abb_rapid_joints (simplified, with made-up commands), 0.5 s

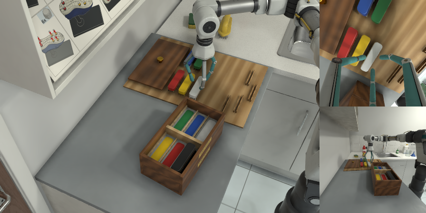R joints 75 75 -77 103 -94 89 37, 452 -375 66, 0 0 -100, -99 16 0, 50, tips 0 -32 199, 27 16 199, -27 15 200. Torso joints 417. Base. Camera 301 682 1087, 20 -64 -74, -96 -29 0
MoveAbsJ [75.3,74.9,-77.0,103.0,-94.5,89.0,36.7], v10, fine, tool0;
g_MoveTo 49.6;
Set_thumb [0.0,-31.5,199.5];
Set_index [26.8,15.9,199.1];
Set_middle [-26.9,15.4,199.7];
Set_torso [417.0];
Set_base [0.0,0.0,0.0];

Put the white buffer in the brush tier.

MoveAbsJ [72.9,74.7,-78.0,102.7,-95.8,86.0,36.7], v50, fine, tool0;
Set_thumb [0.0,-31.0,199.6];
Set_index [26.2,15.8,199.0];
Set_middle [-26.9,15.3,199.8];
Set_base [0.1,-0.2,0.0];
